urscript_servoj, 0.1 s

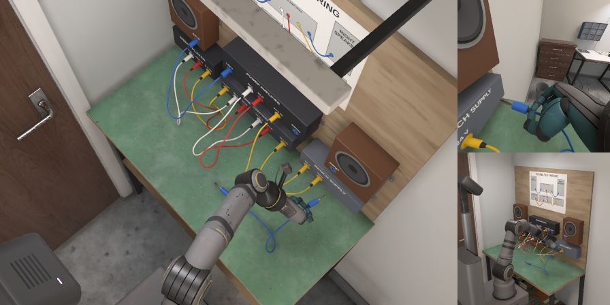R joints -14 19 4 99 126 -63 -19, 552 11 177, 61 -4 -79, -20 -97 -10, 0, tips 15 32 90, 16 45 91, 5 37 53. Torso joints 539. Base. Camera 109 -168 1593, 26 28 -92, 74 -67 0
servoj([-0.2511, 0.3377, 0.0676, 1.7255, 2.2014, -1.0960, -0.3398])
rq_move(255)
set_thumb([0.015, 0.032, 0.090])
set_index([0.016, 0.045, 0.091])
set_middle([0.005, 0.037, 0.053])
set_torso([0.539])
set_base([0.000, 0.000, 0.0000])

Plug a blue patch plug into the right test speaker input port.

servoj([-0.2041, 0.2520, 0.1066, 1.6815, 2.2854, -1.0592, -0.5885])
set_thumb([0.015, 0.039, 0.086])
set_index([0.018, 0.037, 0.087])
